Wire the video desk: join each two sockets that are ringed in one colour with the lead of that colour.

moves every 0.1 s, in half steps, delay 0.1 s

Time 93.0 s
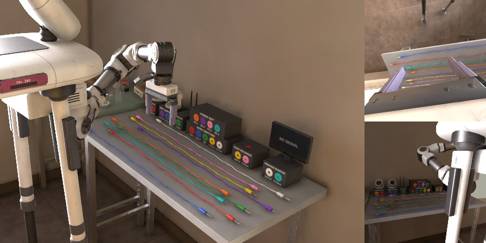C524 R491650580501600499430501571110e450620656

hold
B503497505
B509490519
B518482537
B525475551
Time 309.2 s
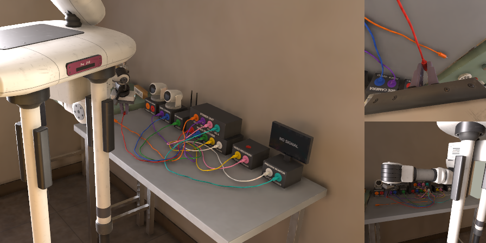C524 R442710737505593536401500514012e366645662

R541498582502554500500
R543508576500554500500
R541524562500552500500
R542538548502548500500e552532532
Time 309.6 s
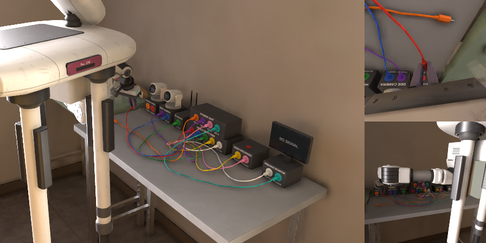C524 R451709755520593532415500552012e376650671

R540542538502538500500
R538536530500528500500
R530524521500516500500
R522510516502508500500
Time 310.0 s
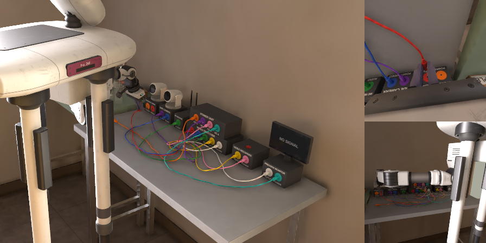C524 R460718764528593524433500575012e388657677

R513502511
R507500505
hold
hold
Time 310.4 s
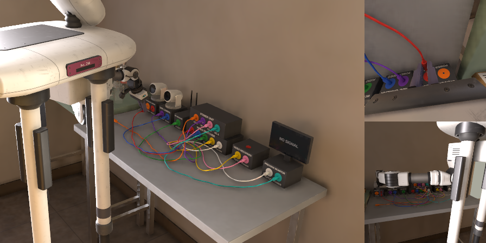C524 R463719766529593524436500577012e392658679

hold
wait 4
R502500502
R504500504
R509500505
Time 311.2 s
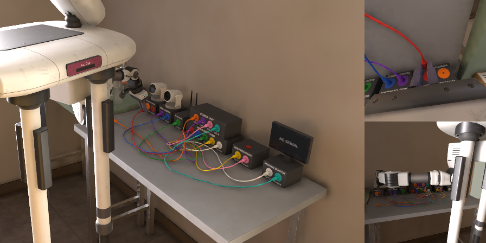C524 R463719766529593524436500577012e392658679

R509500507
R509500507
R509500507
R509500507
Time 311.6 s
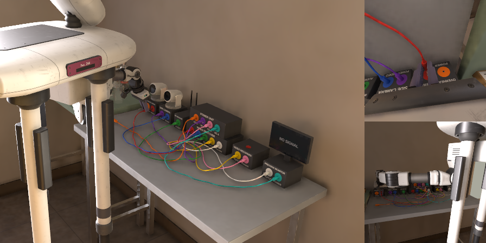C524 R465719768529593524436500577012e394658680

R509500509
R509500509
R509500507
R511500509
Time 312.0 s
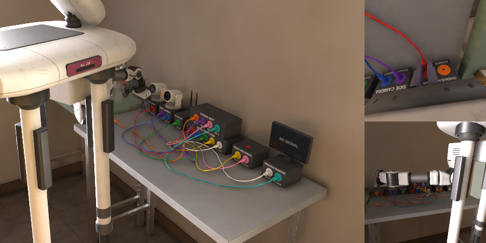C524 R467719769529593524436500577012e397659681

R511500511
R511500511
R511500511
R513500513
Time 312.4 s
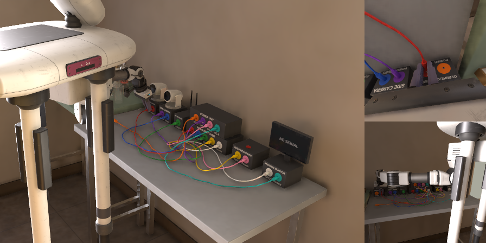C524 R468719770528593523436500577012e400659682

R516500514e517494504
R515500512
R515500512
R515500512
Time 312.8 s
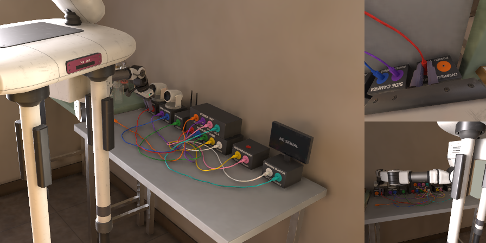C524 R470719772528593523436500577012e403658683

R516500514
R513500513
R511500509
R507500505
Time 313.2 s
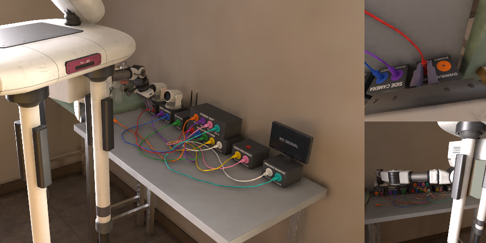C524 R470719772527594522436500577012e405658683

R502500504
R500500502
hold
hold
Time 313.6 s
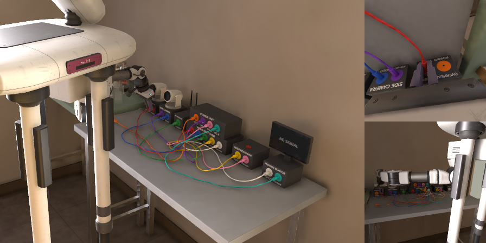C524 R470719772528593523436500577012e403658683

R502500502502500498514
hold
hold
R500500500
R500500500500500500500
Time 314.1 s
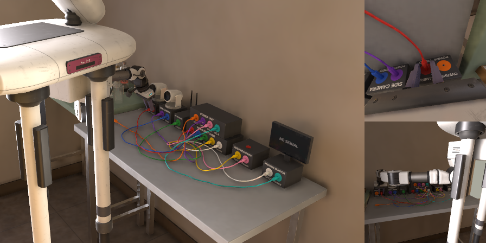C524 R471719772529593524436500577026e403658683

R500500500
hold
hold
R491482495500498500500
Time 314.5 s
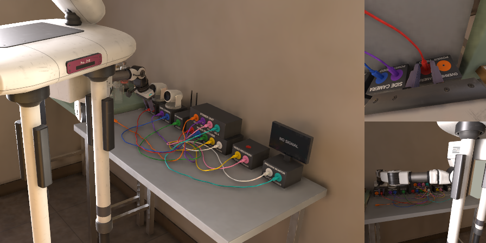C524 R470719772529593524436500577026e403658683

R483464490500494500500
R466452484500482500500
R451452479500466500500
R443462476500454500500e439462477
